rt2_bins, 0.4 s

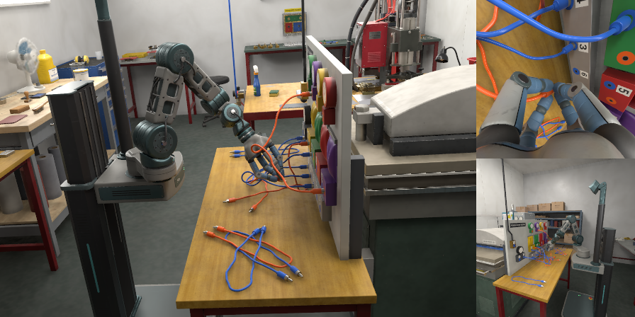R 539 -78 921, 59 -29 -75, 24 -82 51, 9, tips 0 -19 154, 6 0 159, 0 10 159, -20 0 156. Base. Camera 522 -1462 1522, -8 93 -36, 100 6 -7

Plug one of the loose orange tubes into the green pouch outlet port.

0 163 136 175 132 107 193 255 128 128 128 128 128 128 128 128 128 128 128 128 128 128 128
